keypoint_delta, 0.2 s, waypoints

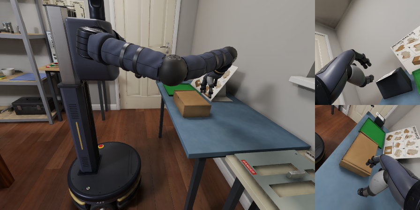R 278 268 723, 1 100 -9, -6 9 99, 77, tips 15 1 124, 24 93 125, 6 93 125, -10 41 66, -21 39 60. L 50 322 1439, 90 31 29, -29 95 -10, 26, tips 15 -26 124, 24 -67 125, 6 -67 125, -10 -40 66, -22 -39 60. Base. Camera 1182, 3 44 90, 100 -6 0

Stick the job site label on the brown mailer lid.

R501501500499499500499499500t500501500i500500500m500500500l500500500 L524525505499500501499501501t500500500i500500500m500500500r500500500l500500500 B500500500
